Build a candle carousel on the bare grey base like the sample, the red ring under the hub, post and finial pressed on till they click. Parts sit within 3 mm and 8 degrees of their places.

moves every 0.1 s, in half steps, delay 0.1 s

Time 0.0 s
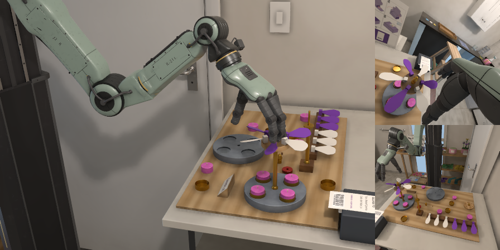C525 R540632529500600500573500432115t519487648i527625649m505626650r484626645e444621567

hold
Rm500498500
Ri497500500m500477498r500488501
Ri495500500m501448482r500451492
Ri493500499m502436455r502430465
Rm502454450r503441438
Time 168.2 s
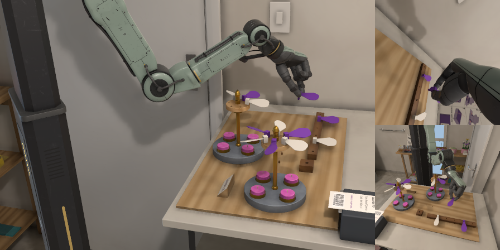C525 R589651630534589470567499574000t519542648i522568650m508553577r487551568e473628607

R424454442498532501500
R421458445496532501500
R416464449496532501500
R413466452496532501500
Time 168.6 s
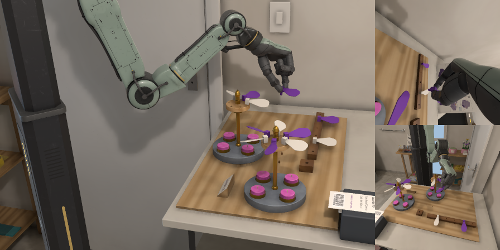C525 R569640616526589462584499555000t519542648i522568650m508554576r487551568e462633604

R411466453498532501500
R410468456498530501500
R410472456497530503500t503510498
R422498460497528503500
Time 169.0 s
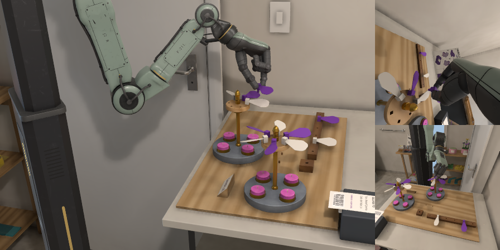C525 R549632605517588456594498534000t519542648i522568650m508554576r487551568e450636602

R438530468497524503500
R460542481496514501500
R484534493498506501500
R497520499
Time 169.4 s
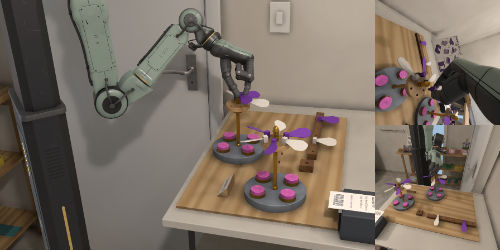C525 R537638599510588453598499520000t520542649i522568650m508554576r487551568e437637600

hold
R500502500
R500500500
hold
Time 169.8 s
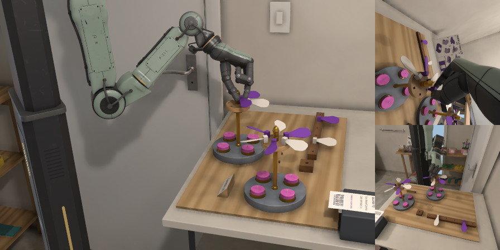C525 R537639599510588453598500520000t520542649i522568650m508554576r487551568e435637599

hold
hold
R500502500501504497500
R499504498500508496500
R499510496501506497500
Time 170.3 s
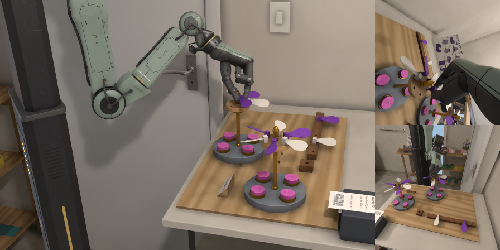C525 R537639599510588453598499519000t520542649i522568650m508554576r487551568e434637599

R499516498
R500518500500502500500
R500518500
hold
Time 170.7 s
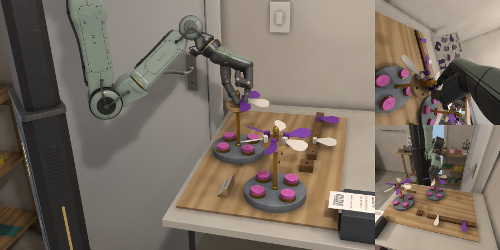C525 R537642599509588453599498516000t520542649i522568650m508554576r487551568e432637599

hold
R500500500
hold
hold
R503500501500494500500
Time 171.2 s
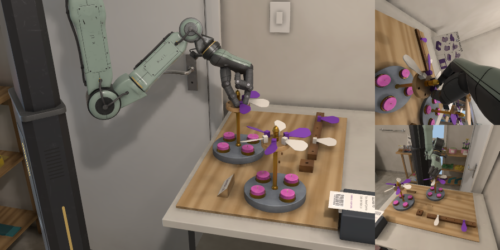C525 R537644599509588453599498515000t520542649i522568650m508554576r487551568e431637599

R503500501499486498500
R504500500499476498500
R504500500500468500500
R505500502501464502500
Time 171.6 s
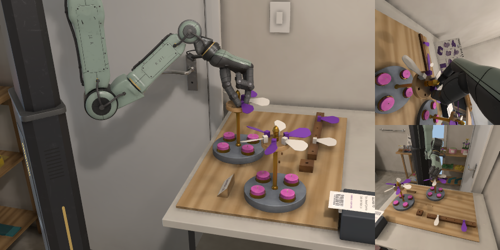C525 R538644599516588455596497529000t520542649i522568650m508554576r487551568e429637598

R508500503502464499500
R508500503502464499500
R505500502500464500500
R506500504500462500500
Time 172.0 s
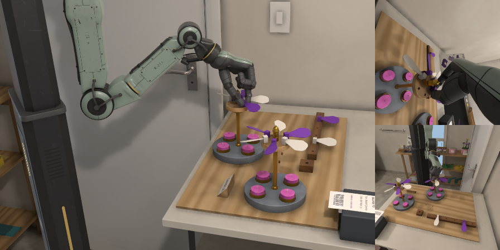C525 R540644600528588461584498554000t520542649i522568650m508554576r487551568e428637599

R506500504500462500500
R506500504500464500500
R506500504500464500500
R504500505501464502500
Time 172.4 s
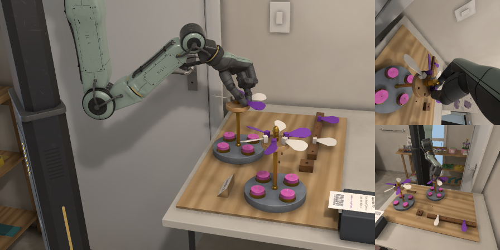C525 R541644602538588470565498576000t520542649i522568650m508554576r487551568e430637599

R504500505501464502500
R505502507500462500500
R505500507502462499500
R502500506503464501500
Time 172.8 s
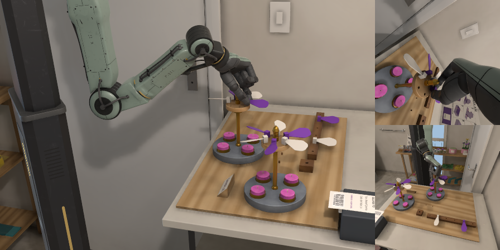C525 R543644603545588482541498591000t520542649i522568650m508554576r487551568e436637598

R502500506501468502500
R501500504498476501500
R501500504500482500500
hold
